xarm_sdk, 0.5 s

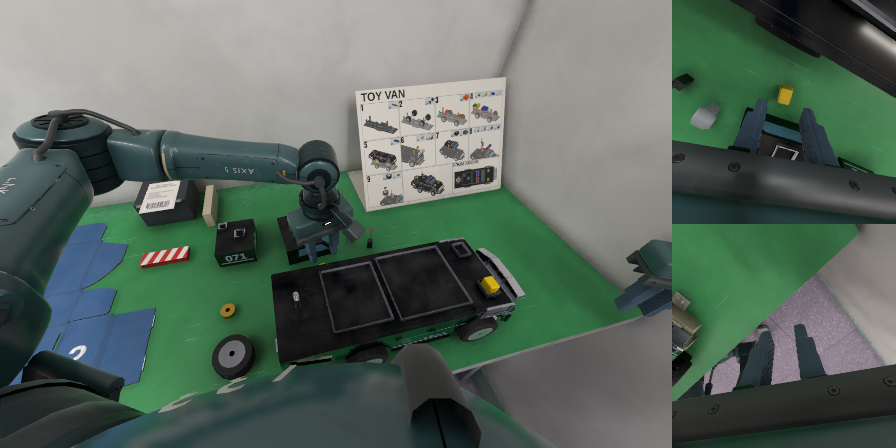R 434 -381 114, 1 -1 -100, 0 -100 1, 23. L 435 141 69, 1 0 -100, -69 72 -1, 36. Base. Head 16 46. Camera 107 22 509, 67 19 -72, 27 -96 0
right.set_servo_cartesian([433.6, -380.9, 114.3, 179.6, -0.6, 0.0])
right.set_gripper_position(181)
left.set_servo_cartesian([435.4, 141.0, 68.8, -179.6, 0.1, -136.3])
left.set_gripper_position(275)
base.move(0.0, 0.0, 0.0)
head.move(15.6, 45.7)

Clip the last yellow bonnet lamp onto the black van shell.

right.set_servo_cartesian([433.6, -380.8, 114.3, 179.6, -0.6, 0.0])
left.set_servo_cartesian([435.5, 140.2, 50.4, -179.6, 0.2, -136.2])
head.move(15.5, 45.7)
